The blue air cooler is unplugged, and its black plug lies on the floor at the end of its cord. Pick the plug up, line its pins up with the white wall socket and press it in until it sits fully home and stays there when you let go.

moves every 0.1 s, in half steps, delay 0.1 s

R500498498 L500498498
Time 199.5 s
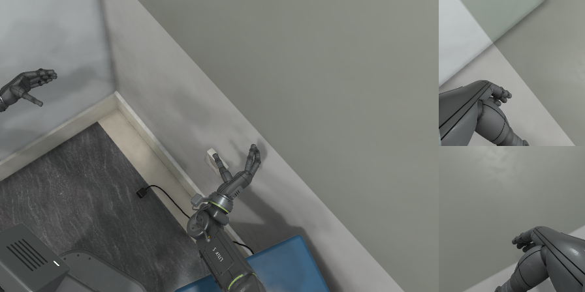C565 R545728343491510599591460512080t513490603i518589604m503590605r489590602l476588586e547693239 L419748391598490484484500401081t513510603i518411604m503411605r489410602l476412586e326735321

R498492493502500500500 L506510499496500501500
R495480488504498501500 L516530504491498504500
R489460479507496504500 L528556511482496508500
R484440471511496507500 L539580518474494512500
R479418460514494510500 L550598523467494517500
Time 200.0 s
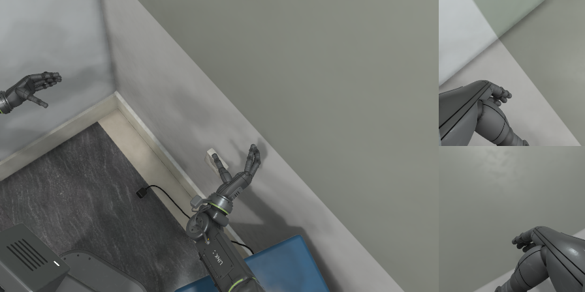C565 R543722340490507599592462512080t513490603i518589604m503590605r489590602l476588586e546692234 L423756393599492487486491401081t513510603i518411604m503411605r489410602l476412586e327738325

R475400453518492511500 L555610526463494518500
R470388447522492512500e488500415 L558616525460492519500
R468382445522492512500e473488419 L558618523462492520500
R468382445522492512500e461482423 L560618517462492521500
R468380445522490512500e459482426 L561618513463492524500
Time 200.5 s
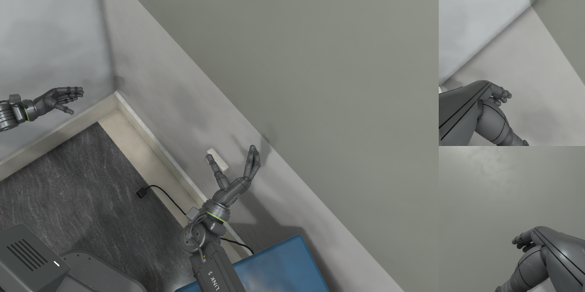C565 R538702331485493599594467512080t513490603i518589604m503590605r489590602l476588586e543691221 L434779399600501492493465406081t513510603i518411604m503410605r489410602l476412586e333747333

R466382444524490512500e466494430 L561618505464494528500
R466382444524490512500e470500437 L561618496466494531500
R469382443523492514500e471502443 L563616489467496533500
R469380443521492514500 L562616482469496534500
R466380444522492512500 L561614478472498536500
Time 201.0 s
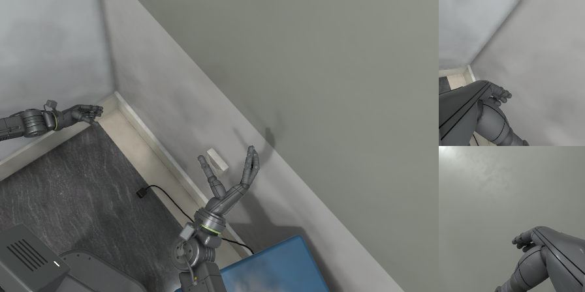C565 R530673318480474594596475514080t513490603i518589604m503590605r489590602l476588586e534689203 L448807398597522493507440420081t513510603i518411604m503410605r489410602l476412586e348761344

R466380444522490512500 L561612472474498539500
R466382444524490512500e467496467 L557608469475498541500
R466382444524490512500e468494471 L556602466479498542500
R466382444522492512500e466490477 L550594465483498545500
R466380444522492512500 L546588464489500547500
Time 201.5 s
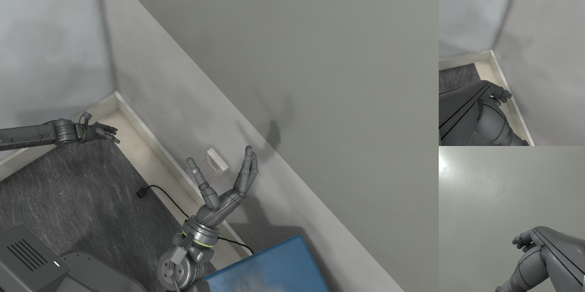C565 R523647307476458588597481517080t513490603i518589604m503590605r489590602l476588586e526687195 L460832392587548488527432431081t513510603i518411604m503410605r489410602l476412586e364772350

R466380444522492512500e468486488 L540578464492500548500e588526520
R466380444524492512500e470486495 L535572465494500548500e588522518
R466382444524492512500e467482498 L533560467499498547500
R466384446521492514500e463478499 L530552470503498548500
R467394451520492511500e463478501 L527540474507500547500
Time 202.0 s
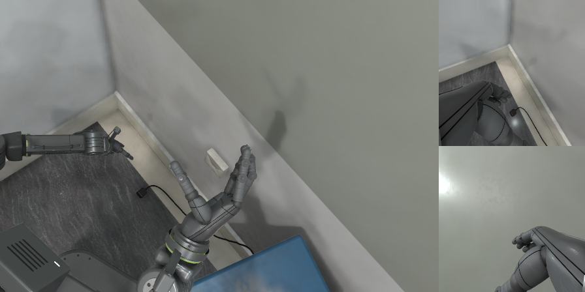C565 R516622296476442578597487520080t513490603i518589604m503590605r489590602l476588586e518684193 L467848385566574486549443434081t513510603i518411604m503410605r489410602l476412586e383777353

R472406456518492511500 L526530478511500546500
R480430466515494508500 L525518483516498545500
R487454476 L524508487520498544500e589498497
R491472485506498501500 L521498491522498543500e592484502
R493480488504498501500 L520492493525498541500e596470503
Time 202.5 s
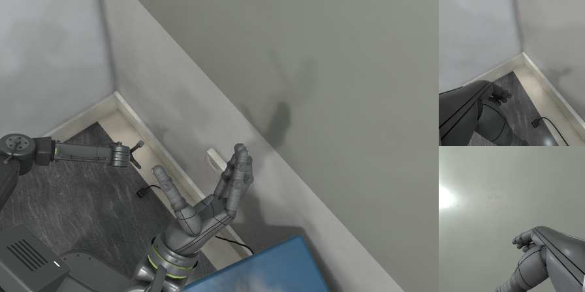C565 R512607289477434572597491523080t513490603i518589604m503590605r489590602l476588586e512680194 L472853382538592495565470430081t513510603i518411604m503410605r489410602l476412586e402777353

R494484492504498501500 L518490494523500539500e598456504
L517490496522500534500e601448498
L513492499518500527500e588450495
L508492500514498520500e570460492
L504494501507498512500e545478493
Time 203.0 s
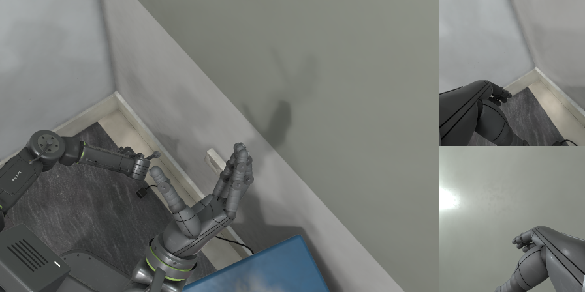C565 R512605288476433570597491524080t513490603i518589604m503590605r489590602l476588586e512680194 L474852381515598510569497428081t513510603i518411604m503410605r489410602l476412586e420768353

hold
L500498500501500502500
hold
hold
hold
hold
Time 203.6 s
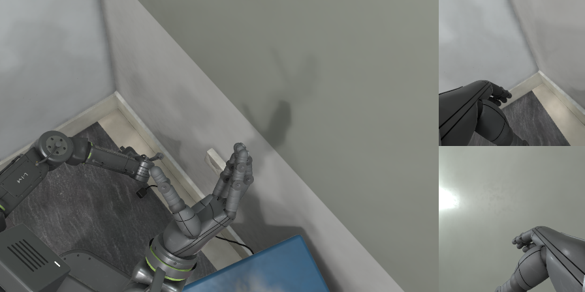C565 R512605288476433570597491524080t513490603i518589604m503590605r489590602l476588586e512680194 L475851382512598512569500428081t513510603i518411604m503410605r489410602l476412586e423767352

R495498497 L497498497
hold
hold
R495498497 L498498500
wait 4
R498502500 L498502500
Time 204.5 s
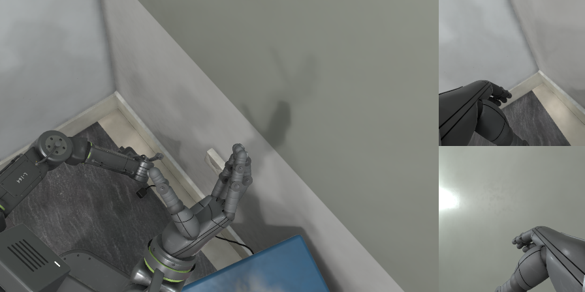C565 R511605288476433570597491524080t513490603i518589604m503590605r489590602l476588586e512680194 L474851381512599512569500428081t513510603i518411604m503410605r489410602l476412586e423767353

R498508500e501510502 L498508500e502508500
R498518500e500518502 L498518500e502516500
R497526497e500528502 L500526500e502526500
R497534497e500534502 L500532500e502536500
R497540497e500542502 L500540500e500544500
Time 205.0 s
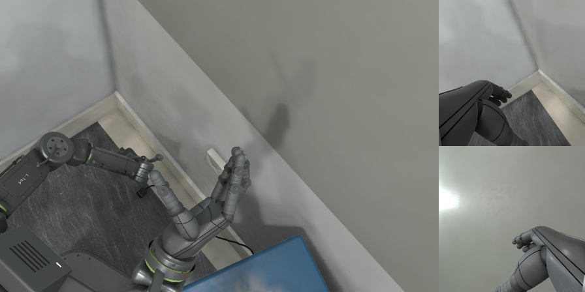C565 R511609288476433570597491524080t513490603i518589604m503590605r489590602l476588586e512684194 L474855382512599512569500428081t513510603i518411604m503410605r489410602l476412586e423770352

R496548499e500548502 L499548498e500550500
R496556499e502552500 L498556500e500556498
R496562499e505556497 L498562500e503560495
R497562497e505554497 L498560500e503560495
R497556497e502552499 L499554498e503554497
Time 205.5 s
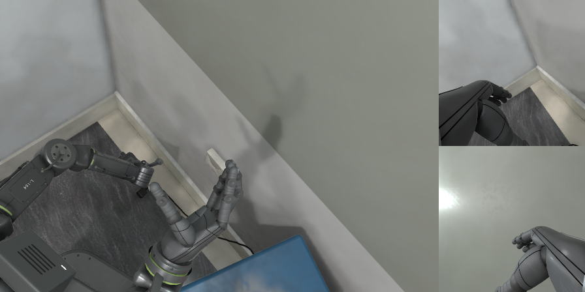C565 R511621288476433570597491524080t513490603i518589604m503590605r489590602l476588586e512695193 L474867381512599512569500428081t513510603i518411604m503410605r489410602l476412586e423782352

R496550499e501550502 L500550500e502552499
R498548500e501550504 L500548500e502552500
R498550500e499552504 L500550500e500552500
R498550500e500552502 L498550500e500554500
R497550497e500550502 L498550500e500552500
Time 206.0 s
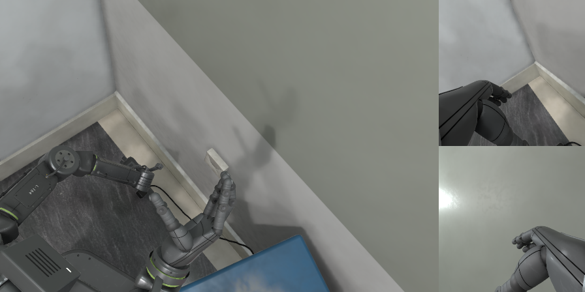C565 R511633288476433570597491524080t513490603i518589604m503590605r489590602l476588586e512707193 L474879381512599512569500428081t513510603i518411604m503410605r489410602l476412586e424793352

R497550497e501550502 L498550500e500552498
R497550497e500550502 L500550500e500552500
R496552499e500552502 L500552500e500554498
R496552499e500552502 L500552500e500554500
R496550499e500552502 L498550500e500552500
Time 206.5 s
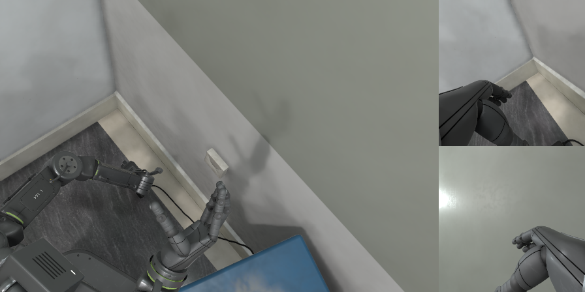C565 R511644288476433570597491524080t513490603i518589604m503590605r489590602l476588586e512718193 L474890381512599512569500428081t513510603i518411604m503410605r489410602l476412586e424805352

R498548500e500550502 L499548498e500550500
R498548500e500550502 L498548500e500550500
R498552500e502552500 L498552500e500554498
R497554497e502552500 L500552500e500554498
R497552497e502552500 L500552500e502552499
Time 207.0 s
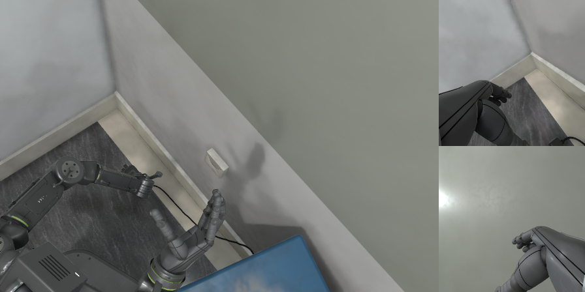C565 R511655288476433571597491524080t513490603i518589604m503590605r489590602l476588586e512729193 L474901381512599512569500428081t513510603i518411604m503410605r489410602l476412586e423816352

R497550497e500550502 L500550500e502552500
R496548499e500550502 L498548500e500552500
R498548500e500550502 L498548500e500550500
R498548500e500550502 L498548500e500550500
R498548500e500550502 L500548500e500550500
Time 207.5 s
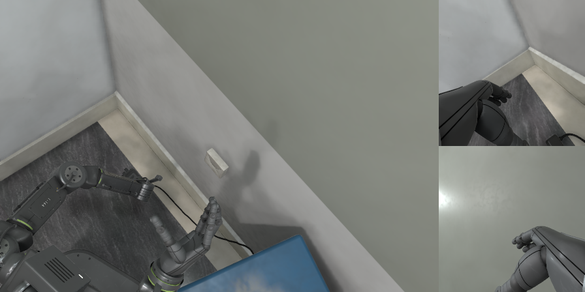C565 R511666288476433570597491524080t513490603i518589604m503590605r489590602l476588586e512740193 L474912381512599512569500428081t513510603i518411604m503410605r489410602l476412586e424826352

R496550499e500552502 L500550498e500552498
R496554499e502552500 L500552500e500554498
R497552497e502552500 L500552500e500554498
R499548498e500550502 L500548500e500550500
R499548498e500550502 L498548500e500550500
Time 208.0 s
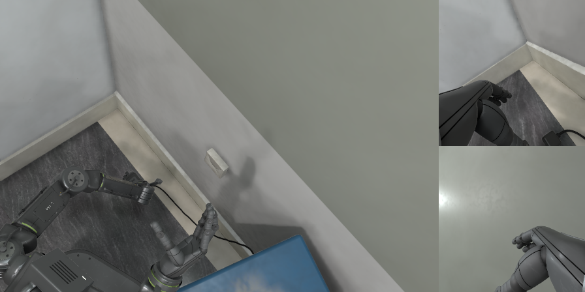C565 R511676288476433570597491524080t513490603i518589604m503590605r489590602l476588586e512748193 L474922381512599512569500428081t513510603i518411604m503410605r489410602l476412586e424835352

R496548499e500550502 L498548500e500550500
R496548499e500550502 L498550500e500552500
R496550499e500550502 L500550500e500552500
R498552500e500552502 L500552500e500552500
R499554498e500554500 L500552500e500554500
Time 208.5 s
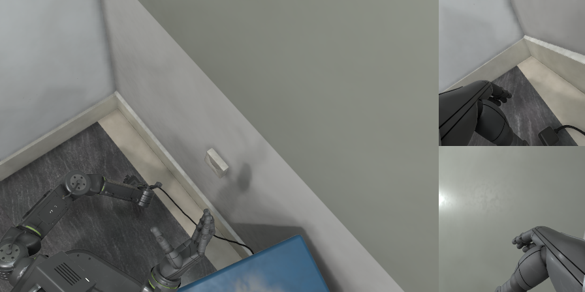C565 R511688288476433570597491524080t513490603i518589604m503590605r489590602l476588586e512762193 L474934381512599512569500428081t513510603i518411604m503410605r489410602l476412586e424848352

R499552498e500554500 L500552500e500554500
R497552497e500552502 L500552500e500554500
R496552499e501552502 L498552500e500554500
R496550499e500550502 L499550498e500552500
R498544500e499548504 L500544498e500548502
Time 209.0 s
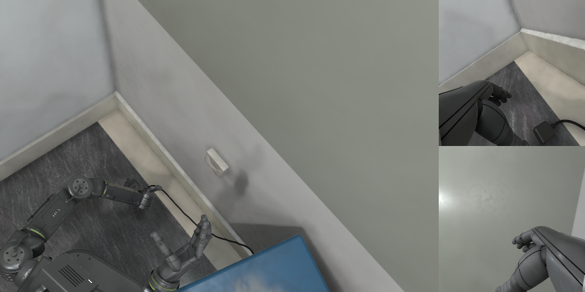C565 R511699288476433570597491524080t513490603i518589604m503590605r489590602l476588586e512773193 L474945381512599512569500428081t513510603i518411604m503410605r489410602l476412586e423860352

R498536500e495544505 L500536500e497542503
R498526500e497534505 L500526500e497532503
R498518500e497522503 L500518500e500522502
R497510497e500512502 L500510500
Re502504500
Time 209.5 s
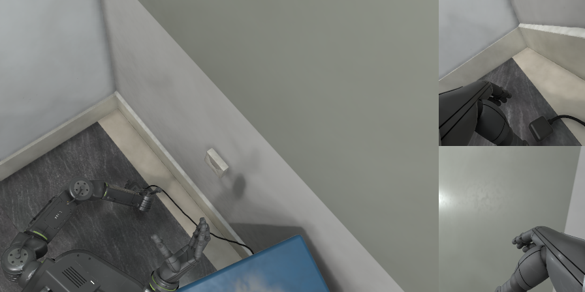C565 R511705288476433571597491524080t513490603i518589604m503590605r489590602l476588586e511780194 L474951381512599512569500428081t513510603i518411604m503410605r489410602l476412586e423866353

hold
R498500500
hold
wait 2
R499502498 L498502500
R499514498e500514500 L498512500e500514500
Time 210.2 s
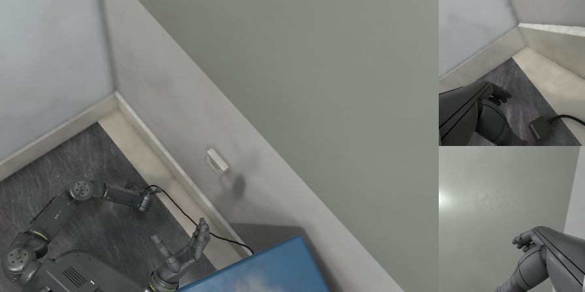C565 R511705288476433570597491524080t513490603i518589604m503590605r489590602l476588586e512780194 L474951381512599512569500428081t513510603i518411604m503410605r489410602l476412586e423866353

R499530498e500530502 L500530500e500532500
R498548500e500546502 L500548500e500548498
R498556500e500552500 L500556500e502556499
R496554499e500552500 L500554500e500556498
R496542499e499546504 L500542500e500546502
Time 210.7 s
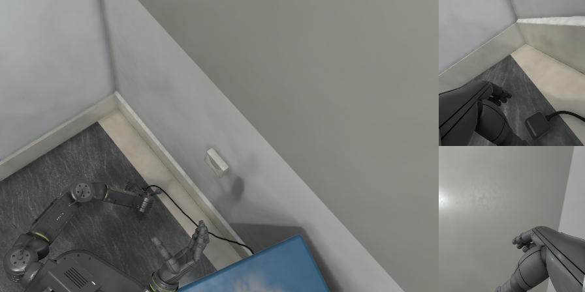C565 R511713288476433570597491524080t513490603i518589604m503590605r489590602l476588586e512789194 L474959381512599512569500428081t513510603i518411604m503410605r489410602l476412586e423875352

R496524499 L500524500
hold
hold
hold
hold
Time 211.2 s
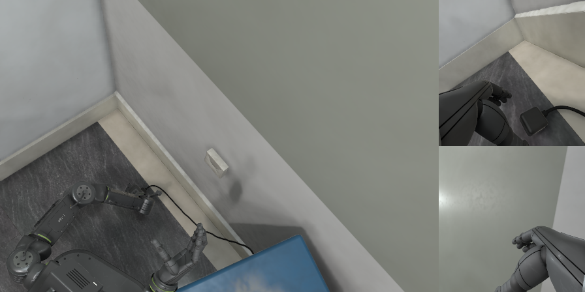C565 R511717288476433570597491524080t513490603i518589604m503590605r489590602l476588586e512792194 L474963381512599512569500428081t513510603i518411604m503410605r489410602l476412586e423878353

L503508503501502506500t500498501i500502501m500503500r500503500l500502501
L508516508502506515500t500492501i500508501m500508500r500508500l500506503
L515526514504510524500t500489501i500512501m500512500r500512500l500508504
L520530519505512528500t500490500i500510500m500507500r500507500l500504502
L520532519505512528500t500489501i500504501m500502500r500505500l500504502
L518532517504510524500t500499500i500501500m500502500l500504502
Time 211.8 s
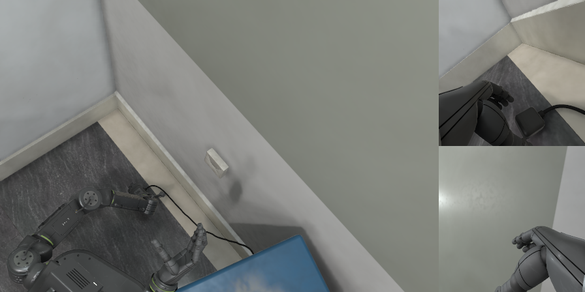C565 R511717288476433571597491524080t513490603i518589604m503590605r489590602l476588586e512792194 L476968384499599514564511424064t513498604i518423605m503421605r490421602l476419589e433885344

L509532513504508516500t500494500i500503500r500504500
L504532509504504509500t501480498i500511500m500506500e532550436
L499524504t500501500i500501500m500503500e517538455
Lt500506500
Lt499511500i500495499
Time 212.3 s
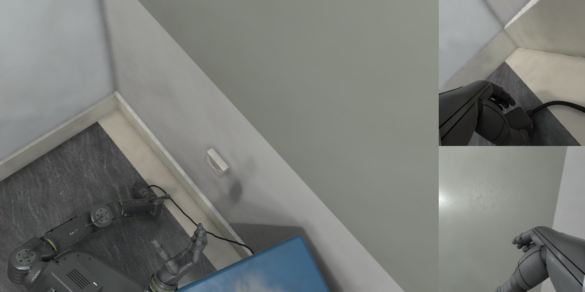C565 R511717288476433571597491524080t513490603i518589604m503590605r489590602l476588586e512792194 L478974386490598515560518422049t513488605i518429606m503425605r490425602l476423591e440893333

hold
hold
hold
hold
hold
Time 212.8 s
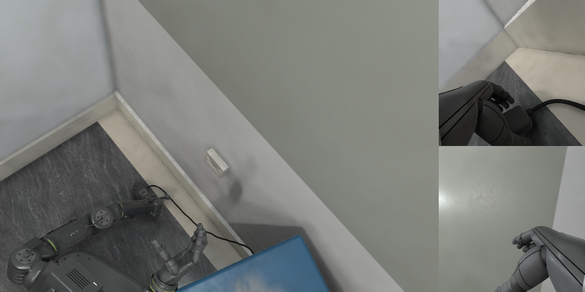C565 R511717288476433570597491524080t513490603i518589604m503590605r489590602l476588586e512792194 L478975386490598516560519422058t512496605i518425605m503425605r490425602l476423591e440893332

hold
hold
L497502503
L495504505t500497500i500504500m500503500r500503500l500503501
L495504505t500495500i500506500m500505500r500505500l500505501
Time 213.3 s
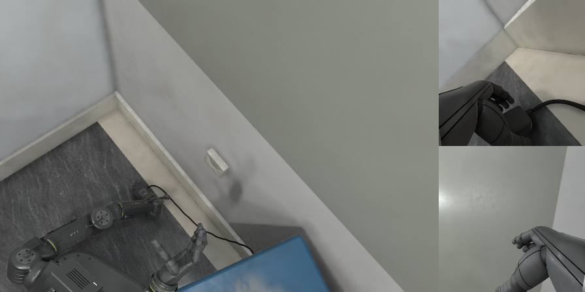C565 R511717288476433570597491524080t513490603i518589604m503590605r489590602l476588586e512792194 L477975387490598516560519422057t512496605i518426605m503426605r490426602l476424591e440894332

Li500506500m500505500r500505500
Lt500496500i500506500m500505500r500505500l500504500
Lt500496500i500505500m500505500r500505500l500503499
Lt500496500i500505500m500505500r500505500l500503500
Lt500496500i500505500m500505500r500505500l500504500
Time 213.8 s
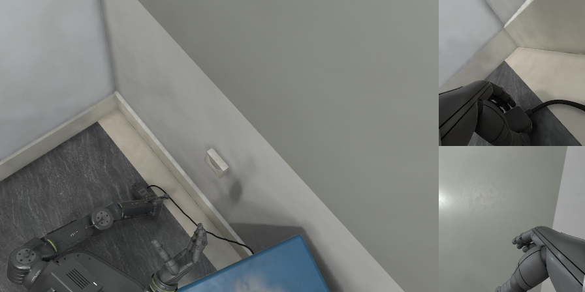C565 R511717288476433570597491524080t513490603i518589604m503590605r489590602l476588586e512792194 L477975387490598516560519422042t513489605i518435605m504434605r490434602l477431592e440894332

Lt500496500i500504500m500505500r500505500l500505500
Lt500501500i500499500m500505500r500505500
Li500499500m500505500r500505500l500504500
Lt500493499i500503499m500501499r500504500l500506500
Lt502476495i500512498m500504498r500503500
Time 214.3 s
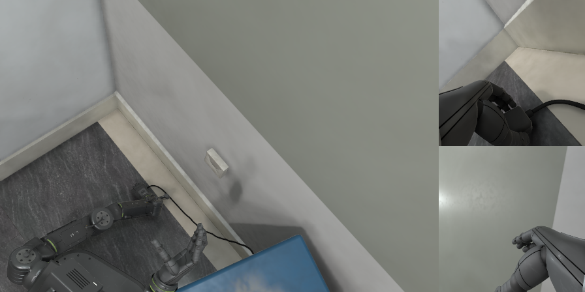C565 R511717288476433570597491524080t513490603i518589604m503590605r489590602l476588586e512792194 L477975387490598516560519422038t513489605i518437605m503439605r490441602l477438592e440894332

Lt503463488i499519495m500508497
Lt503461485i499520494m500510496r500506498
Lt503462485i499522493m500512496r500508498l500501500
Ll500502500
Li501523493r501507498
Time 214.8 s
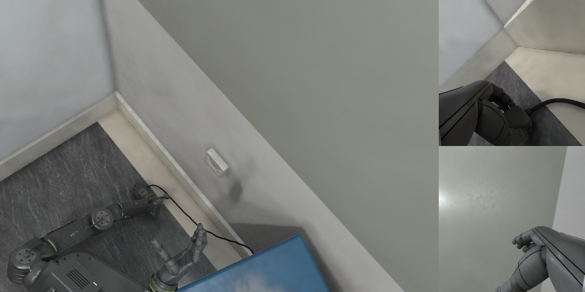C565 R511717288476433570597491524080t513490603i518589604m503590605r489590602l476588586e512792194 L477975387490598516560519422034t514485604i516437605m503439605r489442602l477442592e440894332

Ll500501500
hold
hold
hold
Lt501462485i499522494
L500498500
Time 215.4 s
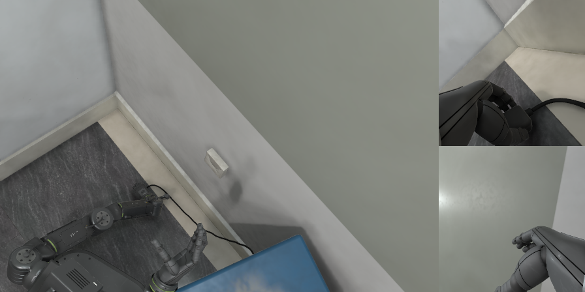C565 R511717288476433570597491524080t513490603i518589604m503590605r489590602l476588586e512792194 L477975387490598516560519422034t514485604i518438605m503439605r490442602l477443592e440894332

hold
hold
L502488500496506501500
L506476501489514501500
L508458502485524502500t500462485e450466570
